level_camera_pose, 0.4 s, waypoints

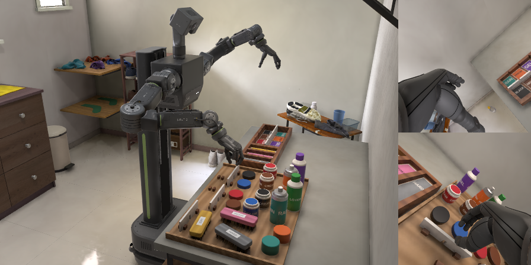R 139 643 1287, 5 100 -2, 92 -6 -40, 17, tips 12 25 104, 20 54 105, 5 55 105, -9 34 56, -18 32 50. L 378 389 1932, 0 100 0, -92 0 39, 81, tips 13 10 103, 18 -89 104, 3 -90 105, -11 -90 102, -24 -88 86. Base. Camera 734, 0 37 93, 100 0 0
R535661572505600498592494460017t500500500i500500500m500500500r500500500l500500500 L595597733500600500408500539081t500500500i500500500m500500500r500500500l500500500 B500500500

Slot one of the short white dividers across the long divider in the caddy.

R535670572505600498592495460017
